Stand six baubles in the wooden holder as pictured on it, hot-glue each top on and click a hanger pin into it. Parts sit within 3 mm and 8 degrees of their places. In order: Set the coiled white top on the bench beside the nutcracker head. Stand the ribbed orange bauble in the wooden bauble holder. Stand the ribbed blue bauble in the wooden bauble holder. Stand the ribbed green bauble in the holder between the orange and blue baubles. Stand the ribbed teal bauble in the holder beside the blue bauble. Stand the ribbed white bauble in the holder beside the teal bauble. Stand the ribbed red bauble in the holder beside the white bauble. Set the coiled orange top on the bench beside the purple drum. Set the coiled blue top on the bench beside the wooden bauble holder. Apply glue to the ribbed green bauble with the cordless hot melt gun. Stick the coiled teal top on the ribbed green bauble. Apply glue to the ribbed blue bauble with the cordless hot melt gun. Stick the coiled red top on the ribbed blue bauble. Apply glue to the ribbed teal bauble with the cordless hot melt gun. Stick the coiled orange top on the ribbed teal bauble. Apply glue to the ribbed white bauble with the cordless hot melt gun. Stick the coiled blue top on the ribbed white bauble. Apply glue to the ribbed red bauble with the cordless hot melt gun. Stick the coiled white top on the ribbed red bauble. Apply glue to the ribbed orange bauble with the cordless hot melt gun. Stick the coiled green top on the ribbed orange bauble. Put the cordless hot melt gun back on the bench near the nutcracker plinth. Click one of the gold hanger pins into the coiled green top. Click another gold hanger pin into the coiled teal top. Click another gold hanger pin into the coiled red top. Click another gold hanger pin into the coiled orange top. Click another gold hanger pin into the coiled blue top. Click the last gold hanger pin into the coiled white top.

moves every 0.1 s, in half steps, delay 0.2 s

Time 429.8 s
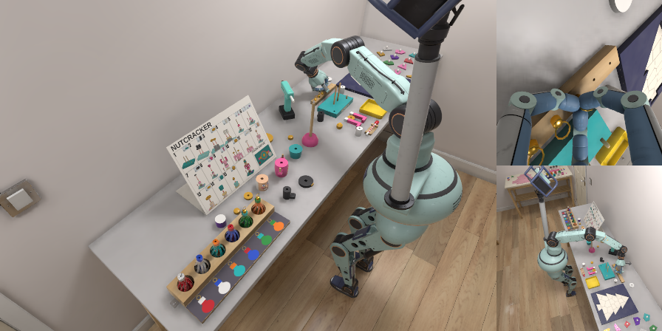C545 R593734631554581524584451476001t500492631i508503633m493505628e590641546

Rt500501500i498500499m502499499
Rt500499500i501500500m499500500
R502500499t500496500i503502500m497502500
Rt500495500i504503500m495503500
Rt500489500i511508500m488506502
Rt500491501i508506500m491504504
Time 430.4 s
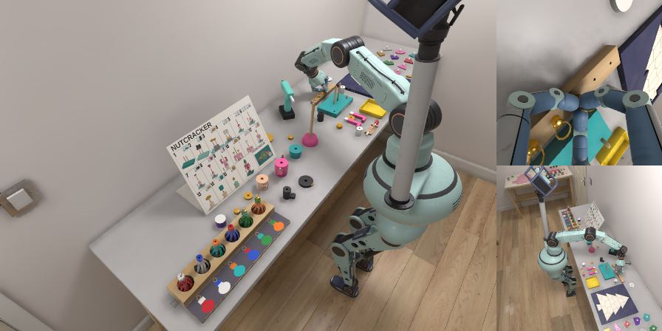C545 R593734630554581524584451476005t500490632i510504633m492506628e590641546

Rt500493502i505504500m495502504
Rt500495502
Rt500495502m500499501
R498502501t500494502
hold
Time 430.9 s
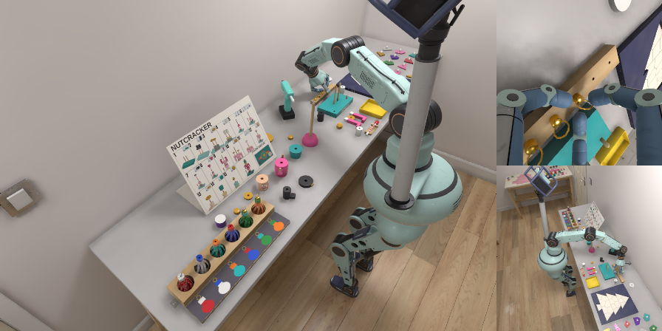C545 R593734630554581524584451476023t500482631i518510633m483511632e590641546

R498502501t500494503
R500500500
R500498500
R500496500t500496503
R500492500t500497503
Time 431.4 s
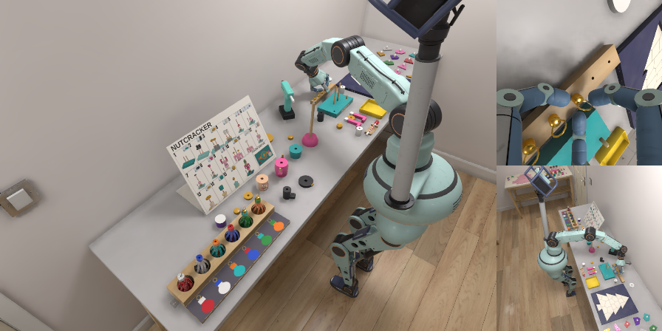C545 R593733631554581524584451476025t500479632i518510633m483510632e590641546

R500490500t500499502
R500488500t500503499
R500492500
Rt500503498
hold
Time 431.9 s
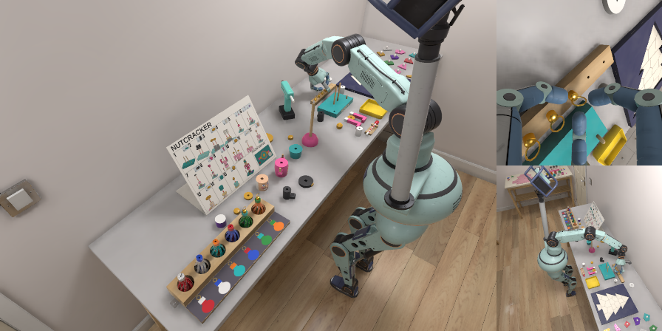C545 R593731631554581524584451476027t500476635i518510633m483510632e590639545

hold
R500474500497500504500
R502448499494500510500
R504434500488498524500
R505440502483496538500
R506452504480496544500
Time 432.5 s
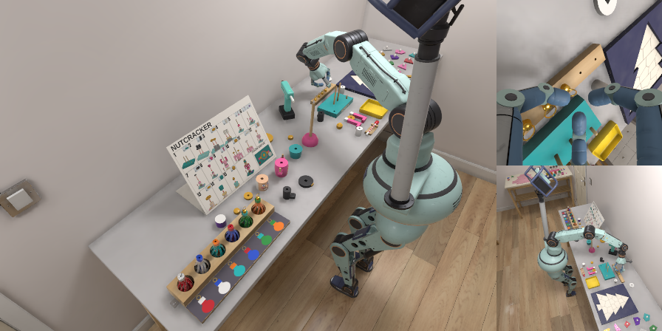C545 R593724630550584521586455478025t500479633i518510633m483510632e591635545

R505472502478496545500
R504508503482494543500
R505536504484496539500
R504540503486498530500
R503530501490498521500
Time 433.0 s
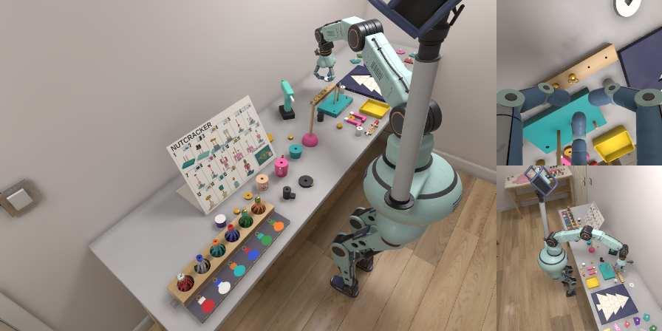C545 R593717631516598508598485487025t500479633i518510633m483510632e604626546

R503516501495498512500
hold
hold
hold
R500522500
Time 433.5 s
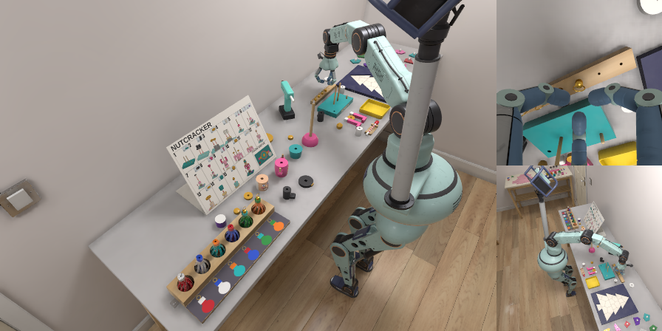C545 R593723631500600500599500490025t500479633i518510633m483510632e609632550

R498544501
R498554501
R499548503
R500538500
R500526500
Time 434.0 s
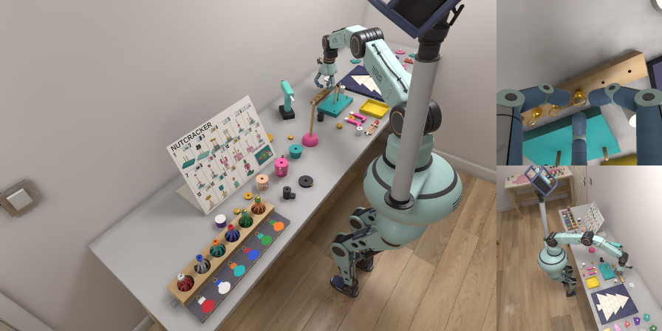C545 R593732631500600500599500489025t500479633i518510633m483510632e608636551

hold
R499504498
hold
Rm499501501
Rt500504501i496498501m504498501
R500502500t500504500
R500500500t500504500i496498500
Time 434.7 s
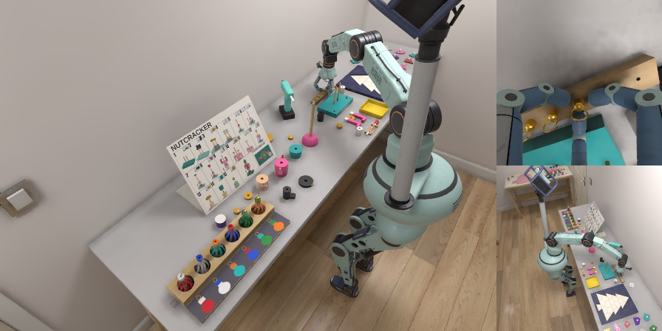C545 R593736631500600500599500489025t500480632i518510632m483510632e608639552

R500500500t500504500i495498500m504497500
Rt500504500i496498500m504497500
Rt500504500i496497500m504497500
Rt500504500i496497500m505497500
Rt500501499i498499498m502499498
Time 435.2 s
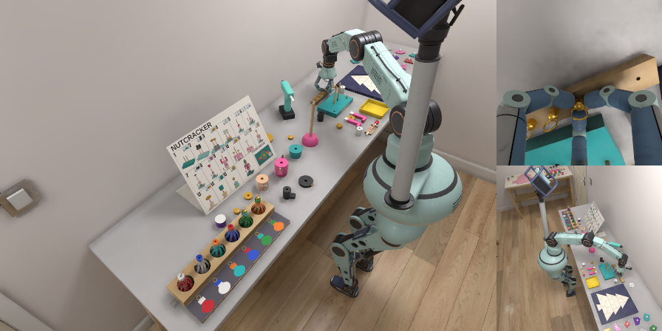C545 R593736631500600500599500489012t500486633i512507633m488507633e608639552

Rt500504497i494497495m506497495
Rt500507494i490494491m510494491
Rt500508494i489494491m511494491
Rt500507495i489494492
hold
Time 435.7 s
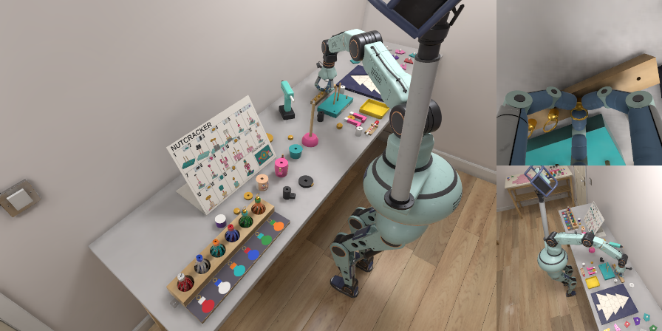C545 R593736631500600500599500489008t500488632i510506632m490505632e608639552

R500494500
R500466500500494500500
R500432500500486500500
R500400500498474501500
R502382499498464501500
R500372500498458501500
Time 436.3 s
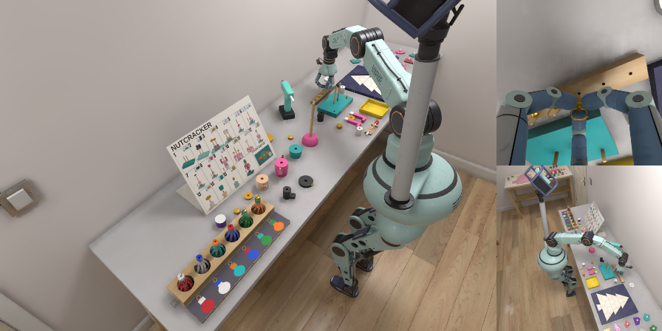C545 R593729631500600500600500495008t500488632i510506632m490505632e609635551

R499368498497456499500
R494372488497456499500
R485378471497456499500
R468402442497456499500
R454432414497456499500
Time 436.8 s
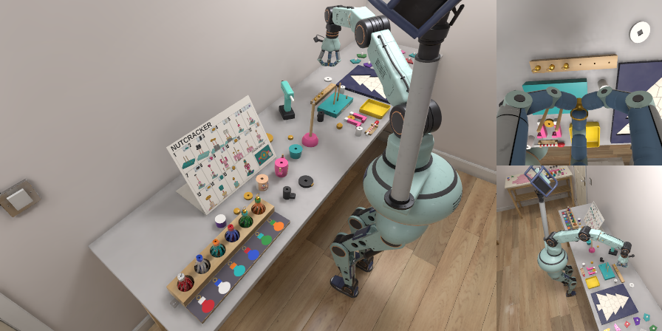C545 R593695630500600499595500532008t500488632i510506632m490505632e610622546

R444460394497456499500
R438482383497456499500
R436498382496456500500
R436508382496456502500
R438514383496456502500
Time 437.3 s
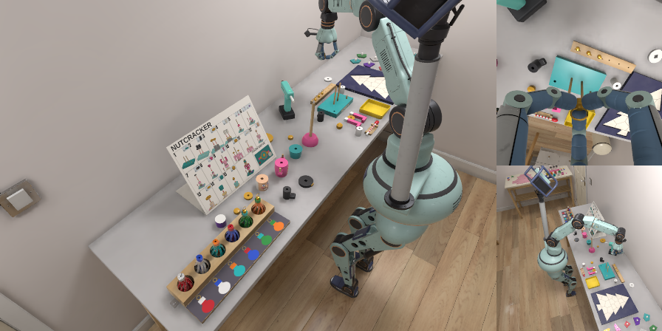C545 R581678607502600498573500568008t500488632i510506632m490505632e605598526

R438514383498456501500
R436512384498456501500
R436512384496456500500
R440514387496456500500
R439514385496456502500
